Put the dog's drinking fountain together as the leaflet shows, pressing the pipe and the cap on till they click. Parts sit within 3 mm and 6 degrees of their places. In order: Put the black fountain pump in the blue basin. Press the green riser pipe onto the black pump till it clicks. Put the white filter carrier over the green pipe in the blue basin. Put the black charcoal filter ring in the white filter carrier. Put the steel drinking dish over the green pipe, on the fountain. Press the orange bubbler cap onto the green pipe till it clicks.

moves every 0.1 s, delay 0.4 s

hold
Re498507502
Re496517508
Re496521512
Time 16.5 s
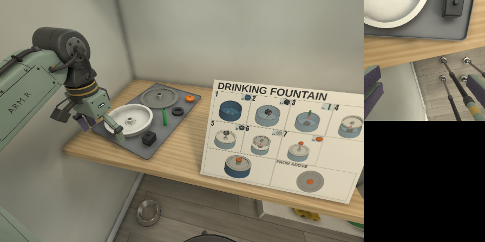C542 R442584328500600500590500456120e421555246

Re497517509
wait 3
B504502502
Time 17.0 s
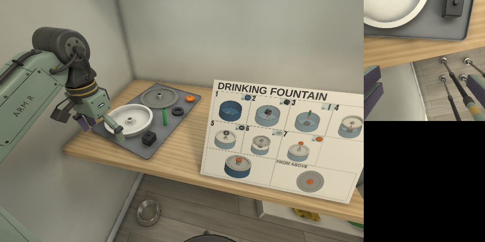C542 R442584328500600500590500456120e420561249

B514508506
B528516511
B539523515
B546528517
B547529518
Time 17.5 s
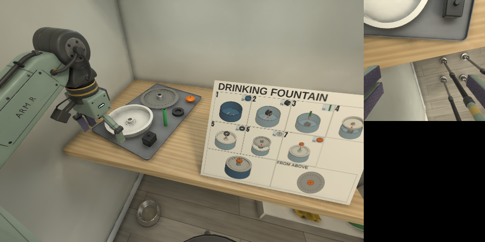C541 R442584328500600500590500456120e420563250

B545527517
B536521514
B525514510
B510506505
hold
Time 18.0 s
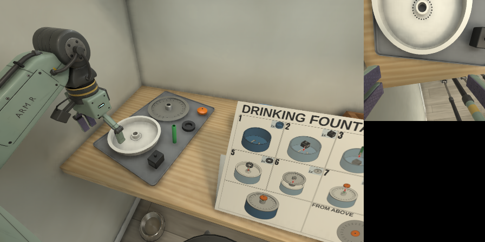C542 R442584328500600500590500456120e420563247

hold
hold
hold
hold
hold
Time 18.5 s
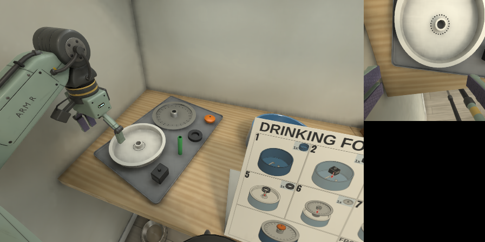C542 R442584328500600500590500456120e420563250

R508501496500501500460e501492494
R518503492500503500460e502486489
R530506487500503500460e502489490
R540508482500503500460e500500495
R546508479500504500460
R548508479500504499460e501498501
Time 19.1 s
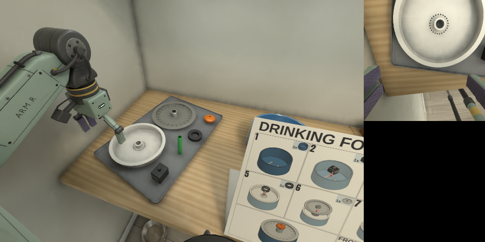C542 R443585327500600500589500455120e420561249

R549509479500503499465e502493501
R545509480499503499500e503486500
R535507484499504499500e503487501
R523504489500503499500e502493501
R513502495500502499500
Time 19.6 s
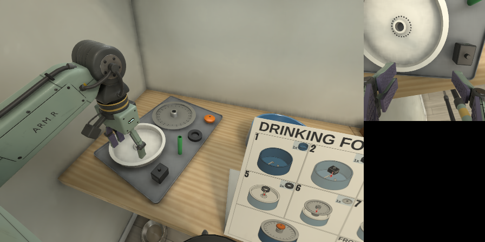C542 R464588318499600500586501449080e420559246

R504500499
hold
hold
R504508501500501499500e502494497
R507518502e504489496
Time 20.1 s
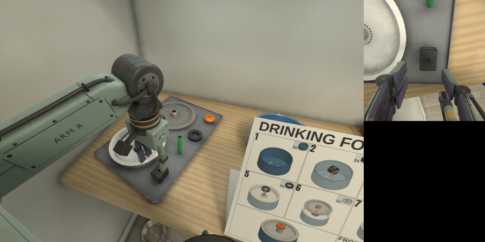C542 R481592310499600500583501445054e421554247

R506525502e501496498
R503527501e498507500
R501525500e497511500
R500520500500500500460e497509500
R500513500500500500460
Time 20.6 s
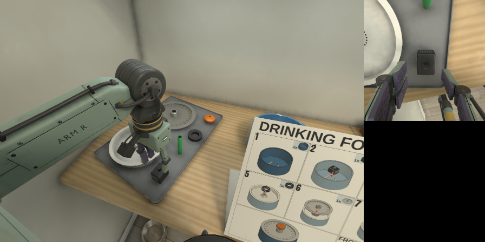C542 R482595311500600500583500444054e422551246

R500506500500500500460
R500502500501500500460
R500500500501500500460
hold
hold
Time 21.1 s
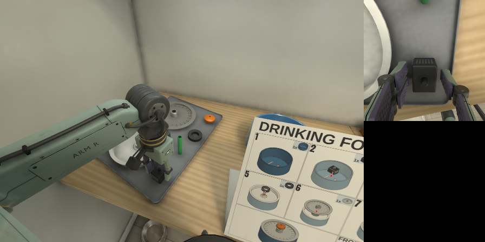C542 R483607311500600499583499444048e421555246

R500491500
R501479501
R504464503e506482506
R510455505499502500500e509475512
R520454510499508500500e511474524
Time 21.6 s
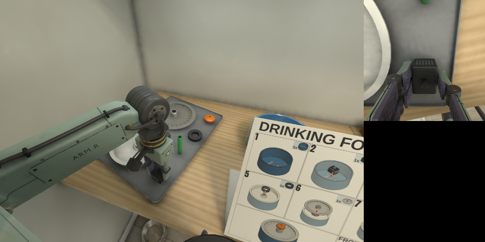C542 R483607311500600500583500444036e421556246

R529458515500514500500e512483541
R538468521500517500500e515489555
R544480524500518500500e519494561
R549490525500519500500e525493560
R551496525500519499500e528497558
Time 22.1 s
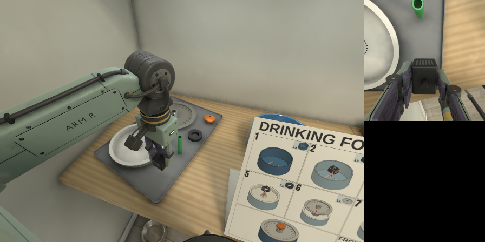C542 R487589313500600500580500440036e424546251

R551499523500518499500e531500555
R552500522501518499500e535505554
R554501519501519500500e539504550
R553501517501518500500e541500542
R555500515501518499500e544498537
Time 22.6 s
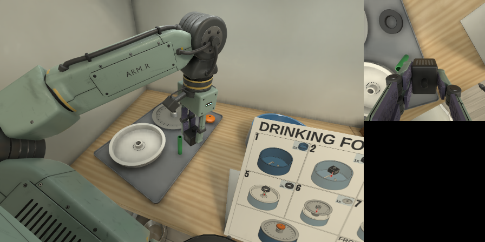C542 R511578326500600499556499417036e436542282

R556500512500519499500e546497533
R556501509501519499500
R555501507501518499500
R556503506501518499500e550502523
R556508505501519500500e550503520
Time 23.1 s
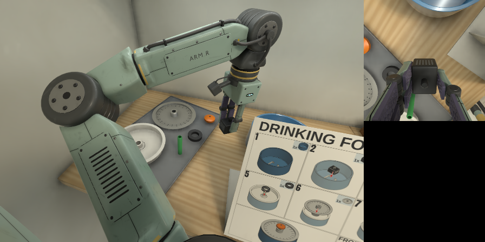C542 R540578336500600499525499403036e458542308

R551518504501518499500e544509517
R546528503500518499500e539515515
R535538503500514499500e527520513
R524544502501509499500e516523511
R512539501501505499500e504519507
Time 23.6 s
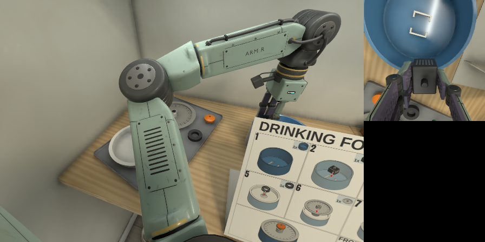C542 R570580339499600499490499400036e485542322

R504528501
R500514501
hold
hold
hold
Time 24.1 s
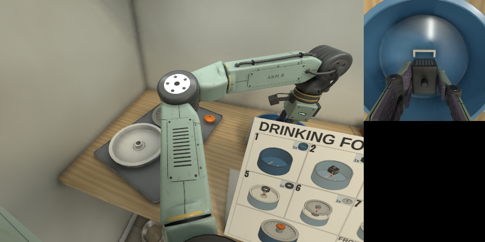C542 R587598340500600499468499405036e499551328

R500501499
R500503498500499500500
R500505498
R500505500
R500505500
R500505500
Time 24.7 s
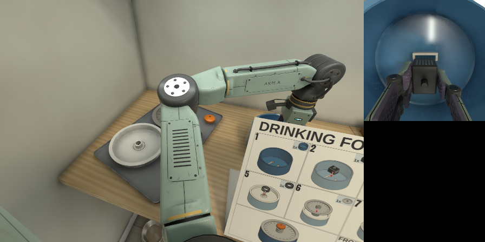C542 R587602341500600500468500405036e498553329

R500505500
R500504500
R500505500
R500505500
R500503500
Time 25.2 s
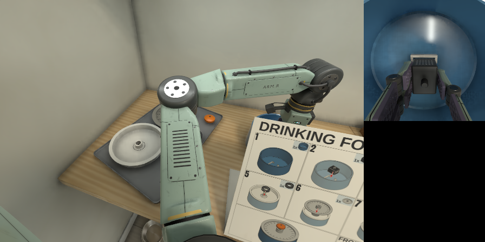C542 R587605340500600500469500405036e498555329

R500500500
hold
hold
hold
hold
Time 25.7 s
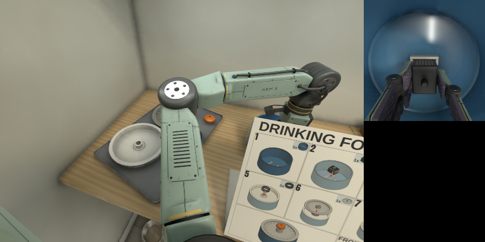C542 R587607340500600500469500405036e498556329

hold
R500500499500500500515
hold
hold
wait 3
R500497500
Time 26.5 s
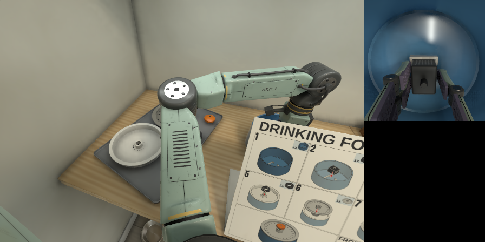C542 R587607340500600500469500405045e498556329

R499489500
R497479500
R490467500
R480459499e485480491
R467462498e473481489
R458471497e464488488
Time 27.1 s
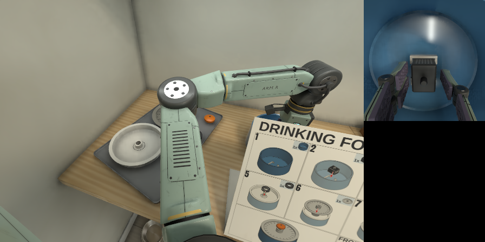C542 R587605340500600500469500405051e498555329

R451482497e458496487
R447491496e454502485
R446496496e452506483
R446499496499500501483e453508481
R446501496e454505476
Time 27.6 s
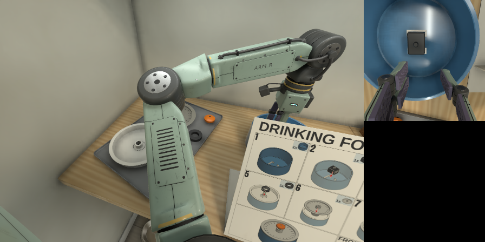C542 R574587339501600500469500405051e487547324

R445501496e454496467
R445501496e456498465
R446500496e460502465
R446501497e462498460
R446500496e465500459
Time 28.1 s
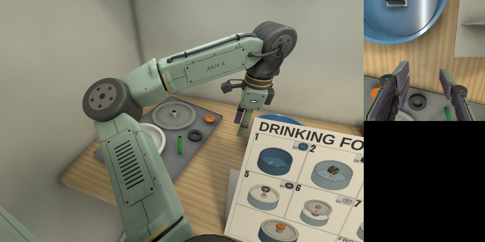C542 R545584337500600500469500405045e461549314

R448500496e471496457
R453501497e476496459
R463500498e483500471
R477500498500501500500e490504484
R490500499e495503493
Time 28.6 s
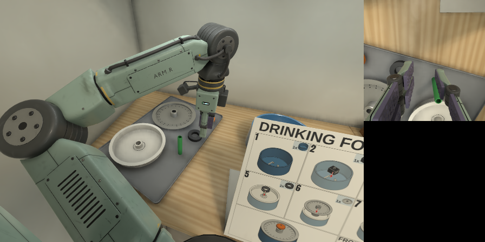C542 R515584335500600500469500405034e440549293

R497500500
hold
hold
R501509501
R501519501
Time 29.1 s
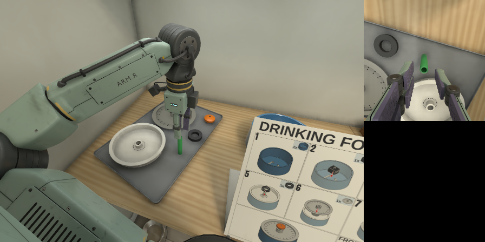C542 R499584333501600500468500405034e431549279

R500526501
R500528500e496511499
R500527500
R500522500500500501467
R500513500
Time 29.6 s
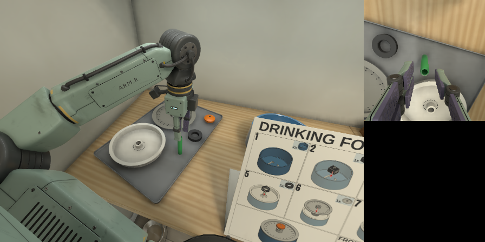C542 R499588334500600500468500405034e431552280

R500506500
hold
R500500500
hold
hold
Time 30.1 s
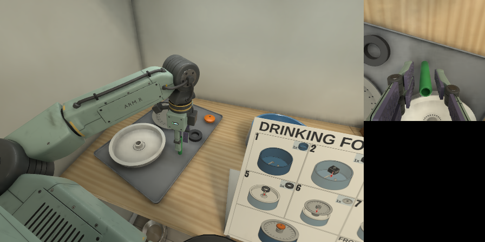C542 R499600334499600499468499405030e429557280

hold
hold
R500492500
R500483500
R501474500e504485499
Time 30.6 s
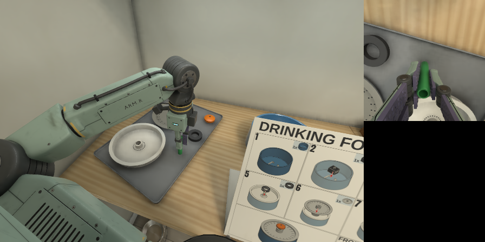C542 R499601334499600500468499405014e429557280

R504467501e507480501
R513459504e514476510
R524457508500500500500e521473518
R537464512e529472527
R547475516e534482537
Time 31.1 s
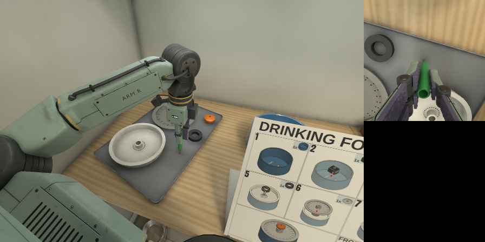C542 R499592334499600500468500405014e430554280

R553488517e537491542
R553497516e538497540
R556500514e541496536
R557501511e542493530
R557501506e543491525
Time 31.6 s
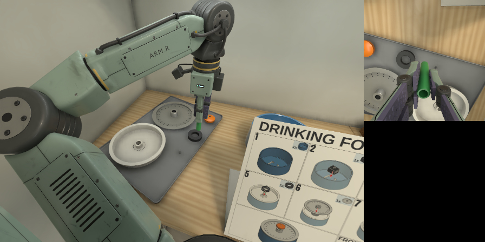C542 R517574340499600499468499405014e443541292

R558500503e544491522
R558501499
R557501495e546506524
R556504492
R556508491
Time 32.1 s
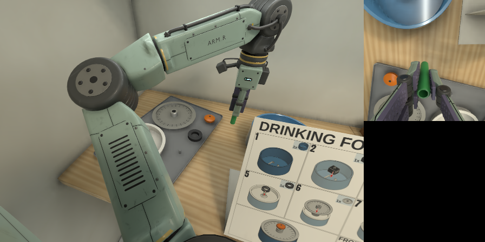C542 R547574345499600499468499405014e465537310

R551516491
R542524493e532507508
R527527496e518508506
R512523498e505508504
R503514499
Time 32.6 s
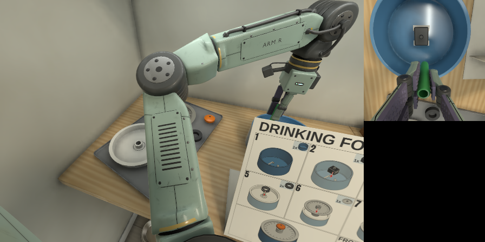C542 R577576342499600499468499405014e491538321

hold
hold
hold
R500501500
R499503500501500500500
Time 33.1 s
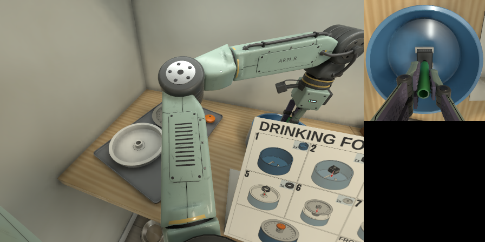C542 R587586340499600500468500405014e501542324

R499505499502500500500
R499505499
R500505500
R500506500
R500506500
R500506500
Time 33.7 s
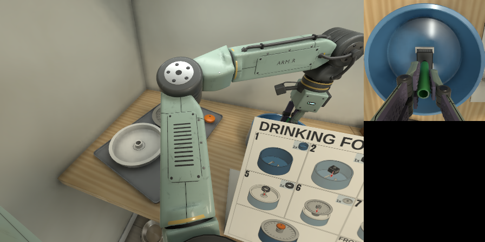C542 R587587340500600502468501405014e500542324

R500506500
R500506500
R500506500
R500506500
hold
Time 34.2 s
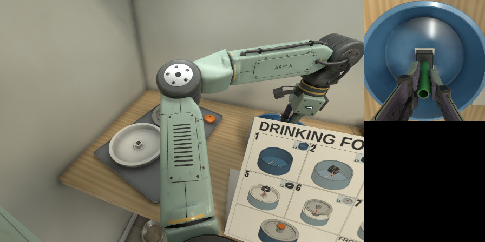C542 R587591340499600502468501405014e499544325

R500501501500500500500
hold
hold
R500501500
hold
hold
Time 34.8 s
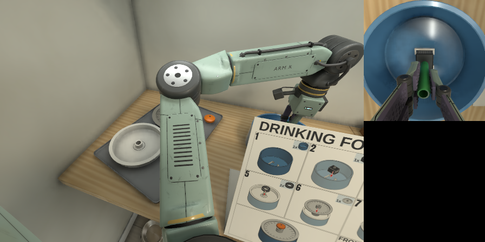C542 R587591340500600502468502405014e499544325

R500501500500500500516
hold
hold
hold
hold
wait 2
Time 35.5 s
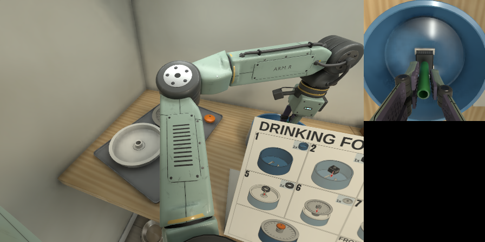C542 R587591340500600502468502405021e499544325

R500493500
R500484500
R498470500
R495458500e502482492
R484457500e491480489
R470465500499500500500e479485489
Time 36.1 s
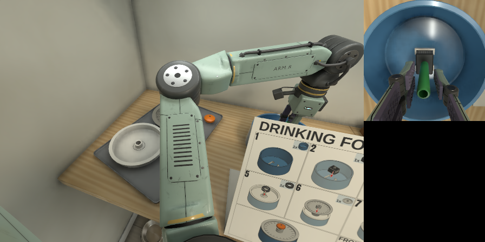C542 R587590340500600502468502405030e499544325

R457478501e466493490
R449491501e457501491
R446498501e453505489
R444500501e453507487
R445500501e455509485
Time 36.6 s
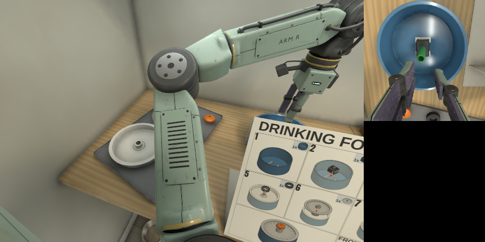C542 R580571340500600502468502405030e495536321

R445501501e457510483
R446501501e459512481
R445501501499500501514e461513479
R444501501e462508474
R445500501e464499467
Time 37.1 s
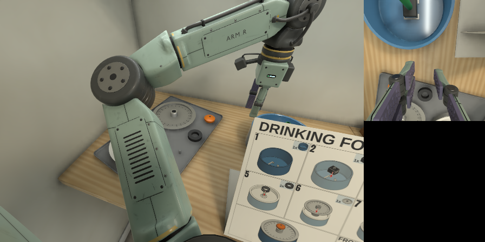C542 R551568340501600502468502405030e470539314

R445500501e466501466
R446500500e471498464
R446502501e474499464
R446502501e477501466
R446505501499499500500e479499464
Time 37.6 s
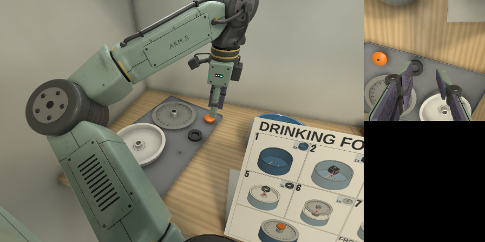C542 R522569341500600501468501405041e449543300

R446508501e481503466
R448513501e484502467
R448518501e485504468
R452525500e485513474
R459533500e487517479
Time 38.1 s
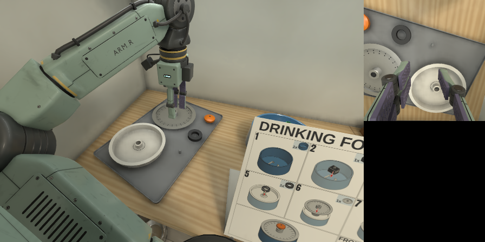C542 R492570341501600500469500405044e434543281

R468541501e491509479
R477545501e492511483
R487539500e493515491
R495528500e495513497
R498516500
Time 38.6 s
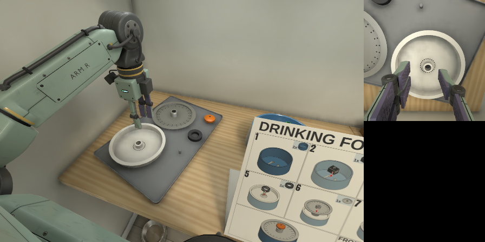C542 R466581341501600500469500405044e426549266

R500505500
R501501500
hold
R500500500
R500507500
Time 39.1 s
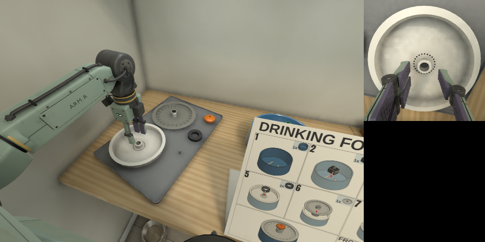C542 R459599342500600500469500405044e423555261

R500516500500501500500
R500522500
R499522500500501500460e498509499
R500517500500500500460
R500508500500500500460
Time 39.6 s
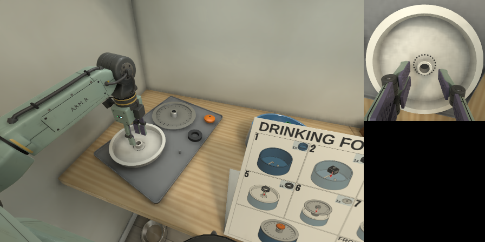C542 R459602342500600500469500405044e423556261

R500502500500500500460
hold
hold
hold
hold
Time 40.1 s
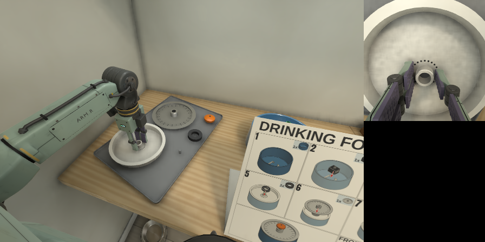C542 R459609342500600500468500405029e422560260

R500490500
R501479500
R504465500e506481504
R507453501e509474506
R514448502e511472510
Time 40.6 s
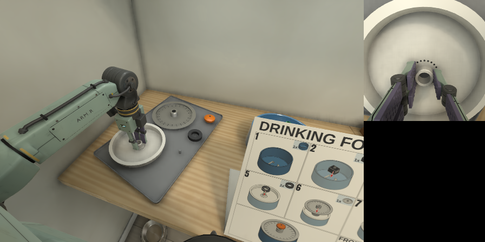C542 R459609342500600500468500405026e422560260

R522451504e513474515
R532457506
R540466507e516485528
R548476508e516492534
R552485509e518497538
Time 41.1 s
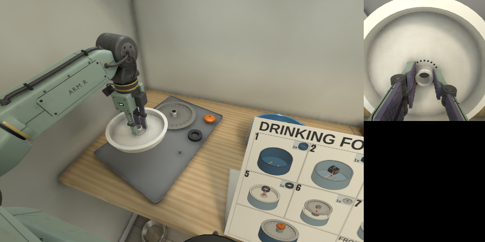C542 R464587342500600500468500405026e425550263

R554493508e519499538
R555498507e521500537
R556499507e525495534
R555500505e527491530
R555500503e529489527
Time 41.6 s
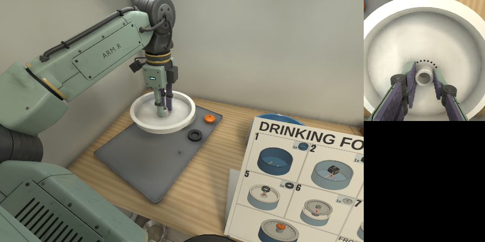C542 R488573346500600500468500405026e434542278

R556500502e531489526
R557500500e534489525
R556499498e535492525
R556499495e536503530
R556500494
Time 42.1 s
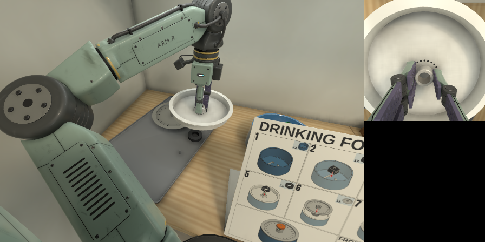C542 R518573349500600499468499405026e448539296

R556501493
R554500491
R554500490e544505521
R555501490
R554504490
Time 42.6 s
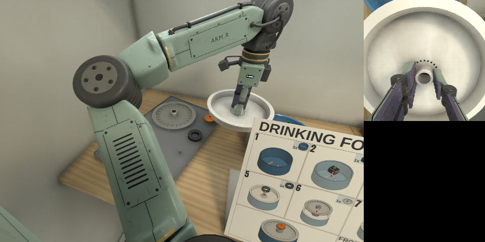C542 R549573347500600499468499405026e467537311

R549505490
R538507492e532499505
R524509496
R510505499
R502502500
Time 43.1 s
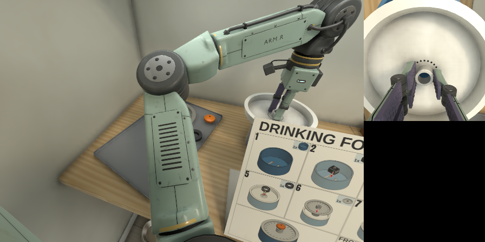C542 R578574342500600499468499405026e491538321

R499500500500500500500
hold
hold
R500501500
R499502500
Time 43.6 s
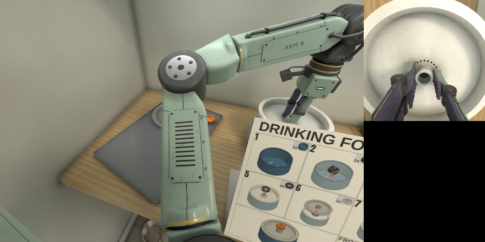C542 R587577340500600500468500405026e501538323

R499505500
R499510500
R500519500
R500526500e496510504
R500529500e496510504
R500527500e496511504
